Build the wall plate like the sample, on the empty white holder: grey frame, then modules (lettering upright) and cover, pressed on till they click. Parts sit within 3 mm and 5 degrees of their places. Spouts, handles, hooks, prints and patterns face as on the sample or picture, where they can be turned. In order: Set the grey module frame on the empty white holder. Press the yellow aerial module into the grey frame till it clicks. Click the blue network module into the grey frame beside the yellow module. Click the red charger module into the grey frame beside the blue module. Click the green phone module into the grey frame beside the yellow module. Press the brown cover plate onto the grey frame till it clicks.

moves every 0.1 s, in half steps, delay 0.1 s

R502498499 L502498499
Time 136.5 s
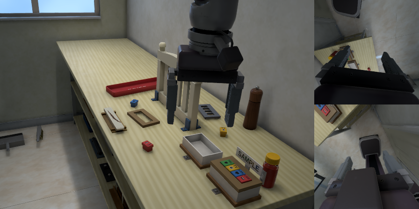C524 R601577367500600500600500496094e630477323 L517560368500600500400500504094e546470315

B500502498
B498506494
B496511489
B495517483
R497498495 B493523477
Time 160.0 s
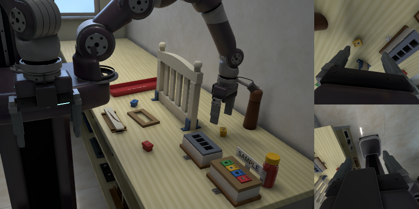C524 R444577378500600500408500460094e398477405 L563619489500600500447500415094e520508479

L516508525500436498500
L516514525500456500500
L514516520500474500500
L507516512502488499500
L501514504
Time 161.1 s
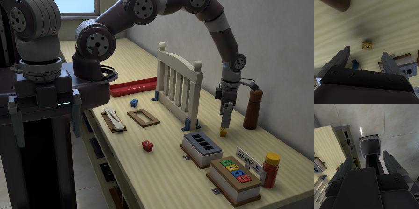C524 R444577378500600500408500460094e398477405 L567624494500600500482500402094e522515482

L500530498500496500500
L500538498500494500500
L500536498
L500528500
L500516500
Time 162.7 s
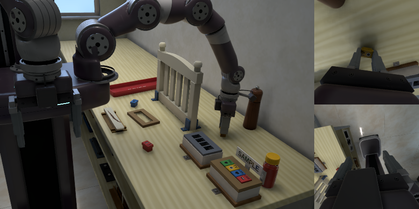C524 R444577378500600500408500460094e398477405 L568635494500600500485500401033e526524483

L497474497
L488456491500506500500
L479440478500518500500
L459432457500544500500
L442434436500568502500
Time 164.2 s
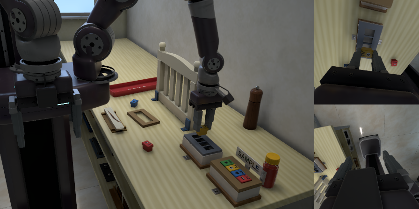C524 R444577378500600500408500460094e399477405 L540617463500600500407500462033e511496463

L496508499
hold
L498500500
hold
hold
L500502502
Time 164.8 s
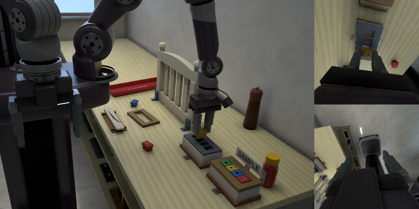C524 R444577378500600500408500460094e398477405 L540619463500600500408500462033e513498463

L500508502
L498510501
L498510500
L498510500
L498512501
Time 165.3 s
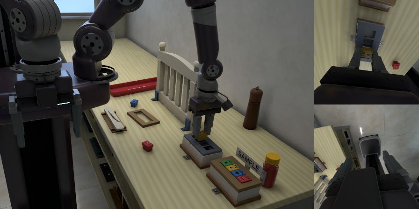C524 R444577378500600500408500460094e398477405 L540622463500600500408500462033e515500463

L498514501
L498518500
L498522500
L498528500
L498530500
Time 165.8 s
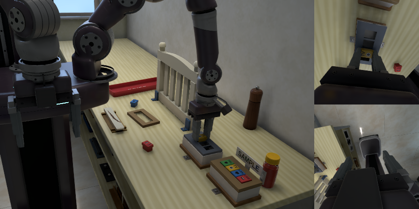C524 R444577378500600500408500460094e398477405 L540626463500600500408500462033e517503463

L496534499
hold
hold
L496514501
L496504501
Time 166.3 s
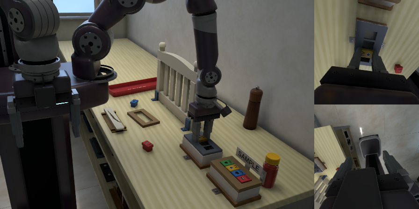C524 R444577378500600500408500460094e399477405 L540627463500600500408500462033e517504463

L496500499
L496494499
hold
hold
hold
L496498499500500500500
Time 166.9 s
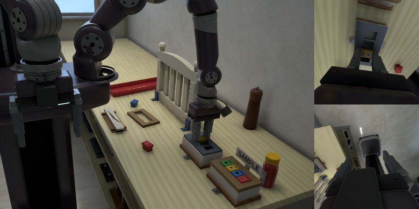C524 R445577378500600500408500460094e398477405 L540627463500600500408500462033e517504463

hold
hold
hold
L496498499500500500522
hold
hold
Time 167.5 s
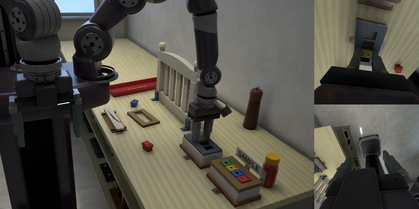C524 R444577378500600500408500460094e398477405 L540627463501600500408501462055e517504463

hold
L500494502
L500484502
L495472503
L488458505500502500500
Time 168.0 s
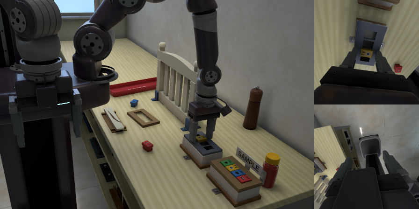C524 R444577378500600500408500460094e398477405 L540626463500600500408501462055e516503463

L476446513500508500500
L454444528500520502500
L432452541500532502500
L416464547500540500500
L409476549500544500500
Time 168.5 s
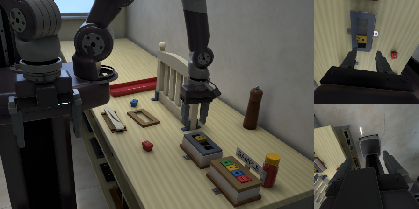C524 R444577378500600500408500460094e398477405 L531613468500600500403500475055e506491466

L411484552500544502500
L418490547500540502500
L431494538500528502500
L445496530501518502500
L464498520502508500500
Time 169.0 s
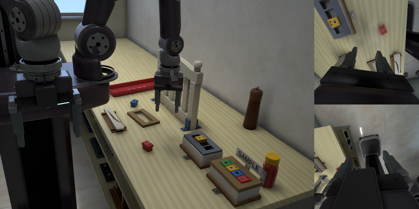C524 R444577378500600500408500460094e398477405 L508609482501600499401501512055e492484477

L477498511
hold
hold
hold
hold
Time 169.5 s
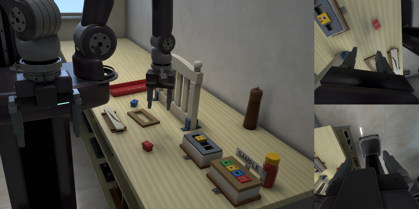C524 R444577378500600500408500460094e398477405 L505609484500600500401500514055e491483478

hold
B495501500
B483502499
B470503498
B458505497
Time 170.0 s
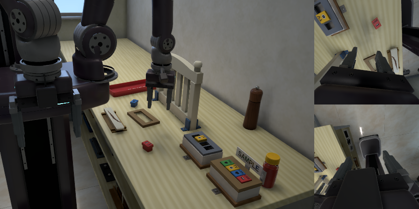C524 R443578381499600501408500460094e396477412 L504609487500600501401500514055e489483485

B448506497
B441507496
B439507496
B440508496
B443507497
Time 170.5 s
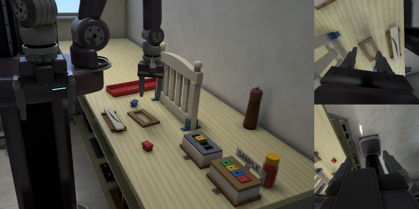C524 R433577410500600500408500461094e387477441 L495609516500600500401500516055e481483513

B450506497
B461504498
B473503499
B487502499
hold
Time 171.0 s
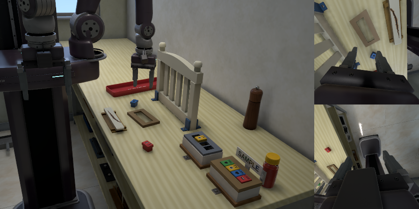C524 R426577432500600499408500462094e381477459 L489609536500600500401501516055e476483530

L501500494
hold
hold
hold
hold
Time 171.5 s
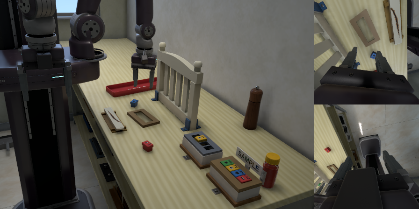C524 R426577431500600500408500462094e381477459 L489609535500600500401500517055e476483530

hold
hold
L494502507500496500503
L488506516500486500500
Re500498500 L482510522500466500500e491512518
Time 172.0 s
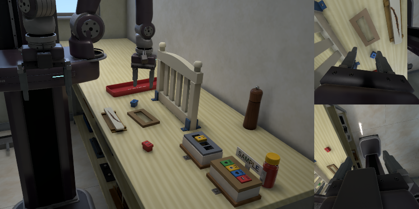C524 R426577431500600500408500462094e381477459 L489609536500600500401500515058e476484531

Re500496500 L479514528500444500500e483516518
Re500496500 L477516533500422500500e482520524
Re502496500 L474520537502408500500e483522527
Re502496499 L474522537502404500500e486524530
Re502496499 L475522535502406500500e483524527
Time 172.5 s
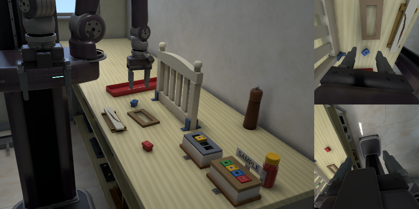C524 R426577431500600500408500462094e382476459 L483615545500600500413500451058e472489539

L478520530500418500500e484522521
Re498502501 L482520522500434500500e484522515
Re500498500 L485522519502454500500e490524514
Re502494499 L488522516502470500500e497524514
Re502496499 L492522508e500522510
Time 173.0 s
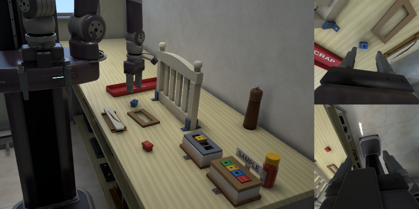C524 R426577431500600500408500462094e382476459 L479620552500600500455500411058e468495543

L495516503500496500500e499518504
Re498502501 L498508501e498510500
Re500498500 L498504500e495506495
hold
hold
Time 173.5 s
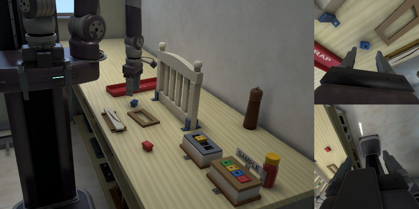C524 R426577431500600500408500462094e382476458 L478624553500600500461499408058e468499544

hold
hold
L505502503
L511510505
Re502500500 L514528503e515528506
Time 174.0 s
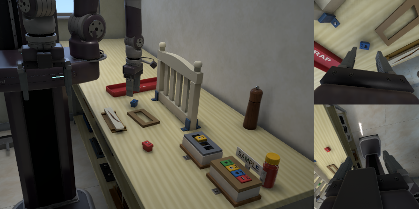C524 R426577431500600500408500462094e382476458 L479625554500600500461500408058e469500544

Re500500498 L510540502502498499500e513542505
Re500500498 L504538501e507538504
L498530500e505530505
Re498502501 L498518500e500520502
L498508500e498510500
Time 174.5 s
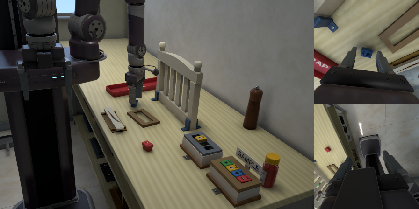C524 R426578431500600500408500462094e382476459 L481634554500600500462500407058e471509545

Re500498500 Le497504497
L498500500
hold
hold
L500498500500500500460
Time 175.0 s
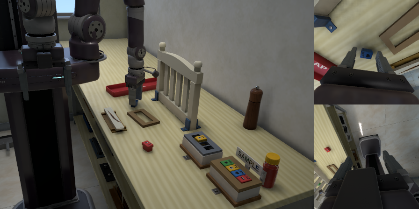C524 R426577431500600500408500462094e382476458 L481635554500600501462501407058e471509545

L500498500500500500460
L498498500500500500460
hold
hold
L498488500
L499476496
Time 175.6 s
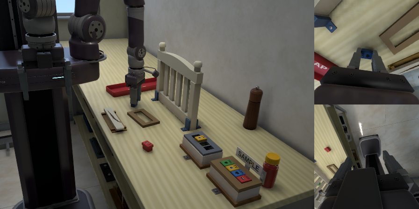C524 R426577431500600500408500462094e382476458 L481634554500600501462501407033e470509545

L504460484500502500500
L510448468
L523448440498506500500
L532454413498512500500
Re500498500 L538464398498520501500e523468432
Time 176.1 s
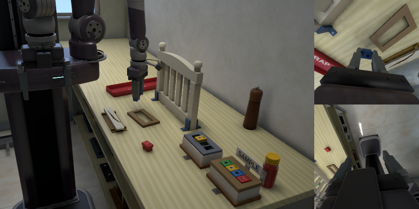C524 R426577431500600500408500462094e382476458 L485622542500600501457501410033e469498532

L541474393498524501500
L544480391498526500500
L546484392498526500500
L548484392496528499500
L553484394496528499500
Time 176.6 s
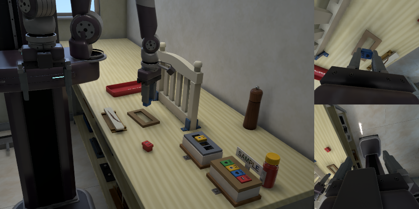C524 R426577431500600500408500462094e382476458 L496617516500600502439501420033e474494517

L561484398496528499500
L564486401498528500500
L568486404498528500500
L573484407496528499500
L576484410496528499500
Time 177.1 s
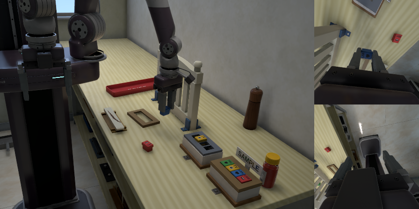C524 R427577431500600500408500462094e382476458 L513613490500600501421501439033e479496501

L580484413498526500500
L583488416498526500500
L582492420498524500500
L574498428498518500500
L563504439499512498500
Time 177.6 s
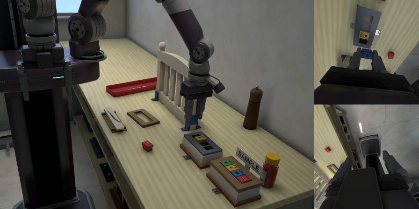C524 R427577431500600500408500462094e382476458 L536611465499600501409499459033e491506488

L547512452
L533520467499502498500
L517524482
L506524493
L500518500
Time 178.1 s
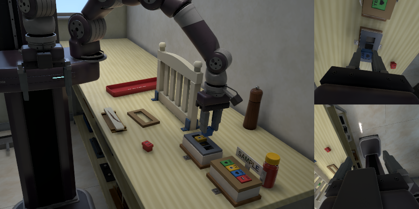C524 R426577431500600500408500462094e382476459 L544615458500600500408500462033e496514483

L498512501
L498506501
L498502500
L498500500
hold
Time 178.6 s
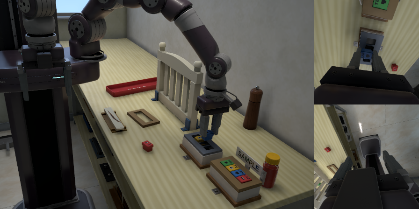C524 R426577431500600500408500462094e382476458 L544618457500600500408500462033e497517483

hold
L493500496
L488502491
L488502491
L491502494
L495508497
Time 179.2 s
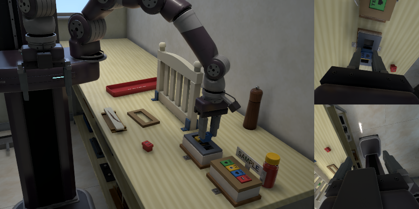C524 R426577431500600500408500462094e382476458 L543619456500600500407500462033e497517481

L498514500
L498516501
L498514501
L498514501
L498520501
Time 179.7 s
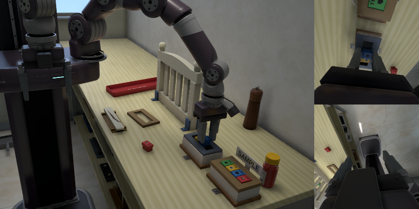C524 R426577431500600500408500462094e382476458 L543623455500600500408500462033e498520481

L498530501
L496538501
L495540503
L495548503
hold
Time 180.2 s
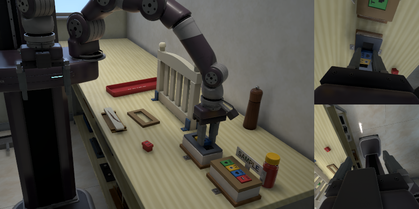C524 R425577431500600500408500462094e382476458 L543625455501600500408501462033e499523480

L495536503
L495524503
L495510503
L495504503
L495500503
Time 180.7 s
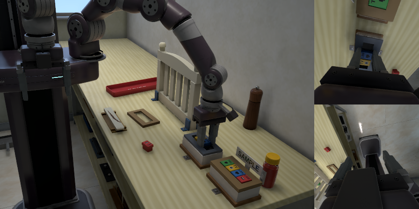C524 R426578431500600500408500462094e382476458 L543626455501600500408501462033e498522480

L496498501
hold
hold
L496498501500500502524
hold
hold
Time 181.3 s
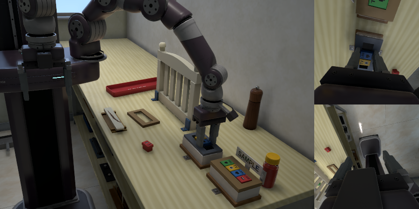C524 R427577431500600500408500462094e382476458 L543626455501600500408501462054e498522480

hold
L498492501
L498484501
L491468504500504500500
L476454504500510500500
L449452508500528500500
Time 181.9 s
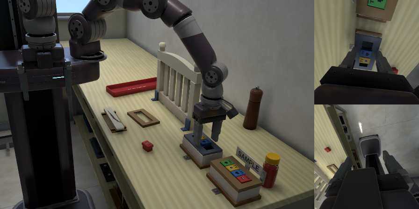C524 R427577431500600500408500462094e382476458 L542623455500600500407500463057e497519481

L417464512500558502500
L395480517500584502500
L386494519500596502500
L386502519500598502500
L388510517501594502500
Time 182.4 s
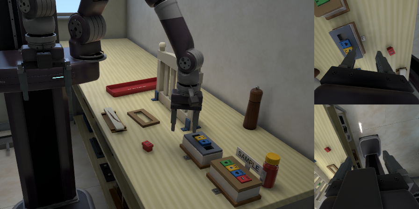C524 R426577431500600500408500462094e382476458 L521616459500600499402500519057e484504483

L401514516501580502500
L420514515500560502500
Re500498500 L439516512500538502500e473502499
L457518508500518502500
L472518505500506500500
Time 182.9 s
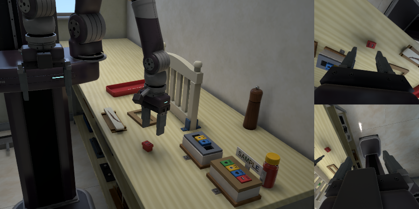C524 R426577431500600500408500462094e382476458 L498620463500600500433500574057e474500483

L484516504500502500500
L493512502
L498508501
hold
hold
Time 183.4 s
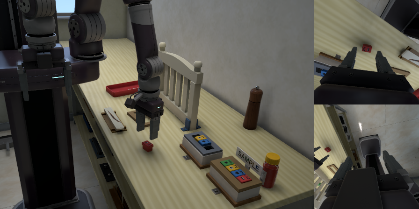C524 R426577431500600500408500462094e382476458 L494624463499600500435500576057e474503482

hold
L498506501
L497516503500502500500
L497530503500504500500
L497540503
L497536503500502498500
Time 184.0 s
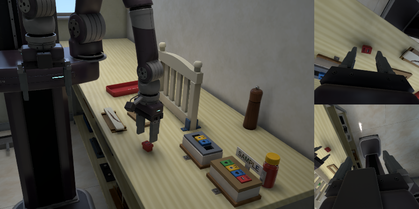C524 R426577431500600500408500462094e382476458 L494628463499600500436499577057e475506481

L497526503
L498516501
L498508501
hold
hold
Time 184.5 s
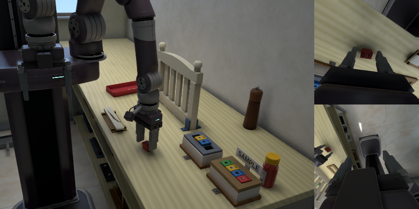C524 R426577431500600500408500462094e382476458 L494635464500600500437500578057e478512478

hold
L498498501500500500460
L498498501500500500460
L498498501500500500460
L498498500500500500490
L498492500498500500490
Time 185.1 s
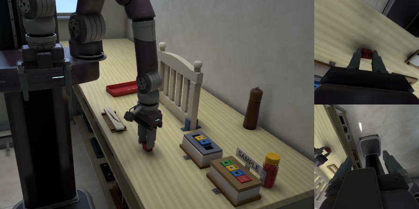C524 R426577431500600500408500462094e382476458 L494635464500600500437499578033e478512478

L498482501498500500490
L504468501500498500500
L517450496502494500500
L540440487500474500500
L569440480500448500500
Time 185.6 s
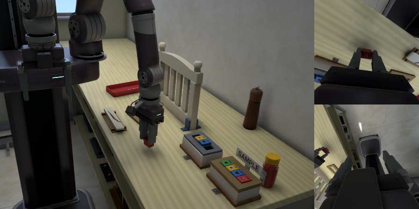C524 R426577431500600500408500462094e382476458 L497627463500600500434500575033e477505481

L591448475500428500500
L601456474502416500500
L606464471502410499500
L606468471500410498500
L600476471501418496500
